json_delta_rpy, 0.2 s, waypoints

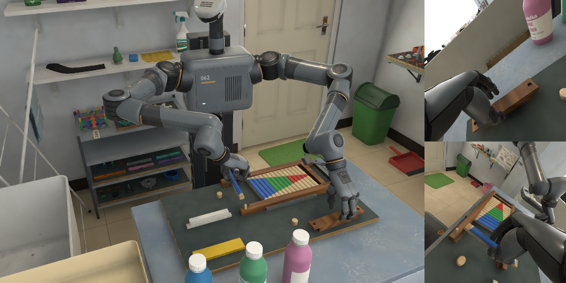R 510 -55 989, -7 -2 -100, -11 99 -1, 12, tips 17 32 123, 25 61 124, 6 61 124, -13 42 57. L 695 237 947, 0 0 -100, -99 -16 0, 40, tips 16 -19 123, 26 -75 124, 6 -75 125, -13 -41 66. Base. Camera 1466 -337 1748, -84 18 -52, 23 97 -2

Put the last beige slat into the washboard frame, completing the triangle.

{"right": {"position": {"x": -11.4, "y": 5.6, "z": -29.2}, "rotation": {"roll": 0.2, "pitch": 0.6, "yaw": 3.6}, "grip": 0.00, "thumb": {"thumb_x": 0.7, "thumb_y": 5.4, "thumb_z": -1.8}, "index": {"index_x": 0.1, "index_y": -3.1, "index_z": -0.9}, "middle": {"middle_x": 0.0, "middle_y": -2.8, "middle_z": -1.0}, "ring": {"ring_x": 0.2, "ring_y": -0.4, "ring_z": 0.3}}, "left": {"position": {"x": 0.5, "y": -0.4, "z": 0.2}, "grip": 0.42, "thumb": {"thumb_x": 0.1, "thumb_y": 0.3, "thumb_z": 0.0}, "index": {"index_x": 0.2, "index_y": -0.7, "index_z": 0.0}, "middle": {"middle_x": 0.0, "middle_y": -0.1, "middle_z": 0.0}, "ring": {"ring_x": -0.1, "ring_y": 0.0, "ring_z": -0.4}}}
